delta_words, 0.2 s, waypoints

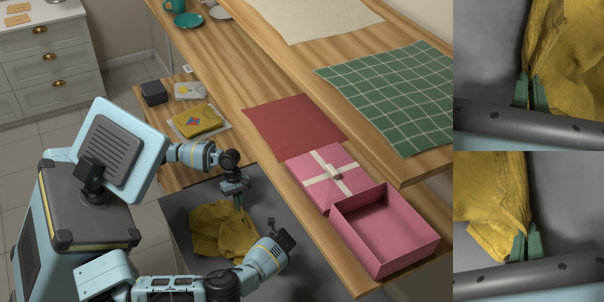R 117 1404 882, -18 90 41, 91 -1 42, 3. L 23 1403 1086, 18 89 -42, -92 0 -40, 5. Base. Camera 1449, -2 71 71, 100 2 0

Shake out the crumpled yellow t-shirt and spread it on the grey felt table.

R right 12 down 11 away 2 tipnear 1 close 2 L right 12 down 10 away 3 tipaway 1 open 2
